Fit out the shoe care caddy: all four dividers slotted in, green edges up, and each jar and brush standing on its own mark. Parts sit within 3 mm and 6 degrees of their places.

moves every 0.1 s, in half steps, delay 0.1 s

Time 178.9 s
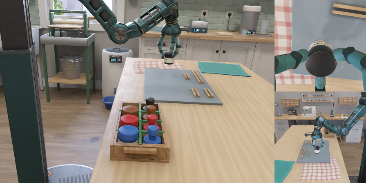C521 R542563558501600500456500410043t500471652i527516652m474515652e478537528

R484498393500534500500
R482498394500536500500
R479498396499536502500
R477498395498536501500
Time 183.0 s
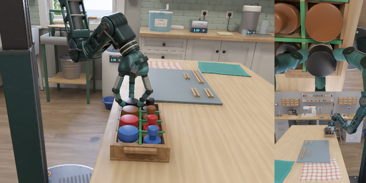C521 R496577431499600499412500547043t500471652i527515652m474515652e446549487

Rt500503499i496497499m504497499
Rt500499500i501500500m499500500
Rt500499500
Rt500498500i501501500m499501500
Rt500498500i502501500m498501500
Rt500496500i503502500m497502500
hold
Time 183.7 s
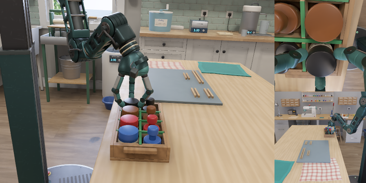C521 R496577431499600499412500547049t500468652i529517652m472516652e446549487

Rt500497500m497502500
hold
R500496500t500499500
R498476499
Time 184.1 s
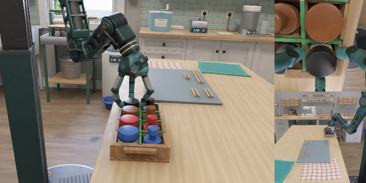C521 R496577431499600499412500547056t500464652i532518652m469518652e446549487

R498452501500498500500t500496500i503502500m497502500
R494432507493490494500t500491500i507504500m493504500
R490424514486482490500t500488500i510506500m490506500
R484434518481478486500
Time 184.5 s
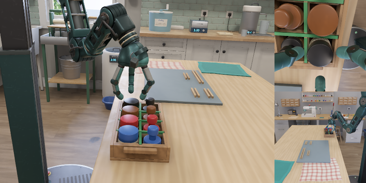C521 R495568431501600497411502545063t500460652i534520652m466520652e447548485

R483448522477476485500
R482462524475474486500
R483468522475474486500
R484474520474474488500
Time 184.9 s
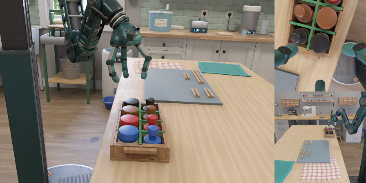C521 R492556435514597482405518526080t500452652i542524652m458524652e442551489

R482476520474474488500
R482478520474476490500
R484480520471476491500
R484484520473478492500
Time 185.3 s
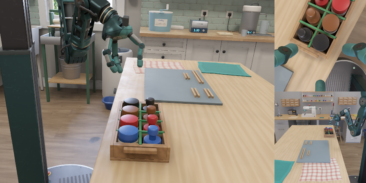C521 R488550439527590467405530503080t500451652i542524652m458524652e436554496

R487486517475480493500
R491492510485488495500
hold
hold
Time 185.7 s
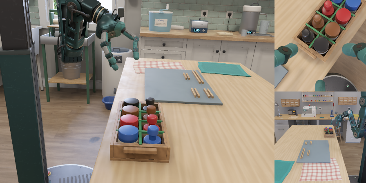C521 R486547442537582456407533484080t500451652i542524652m458524652e430555504

hold
hold
hold
hold
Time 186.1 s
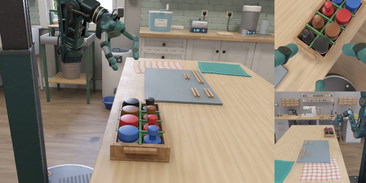C521 R486547442537582456407533485080t500451652i542524652m458524652e430555504

hold
hold
hold
hold
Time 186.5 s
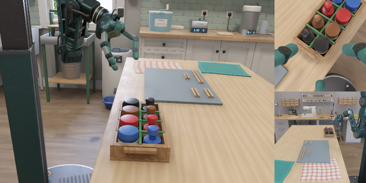C521 R486547442537582456407533485080t500451652i542524652m458524652e430555504

hold
hold
hold
hold
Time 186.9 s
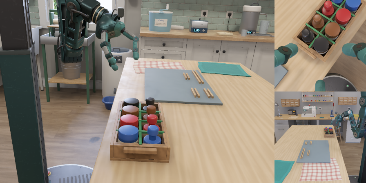C521 R486547442537582456407533485080t500451652i542524652m458524652e430555504

done
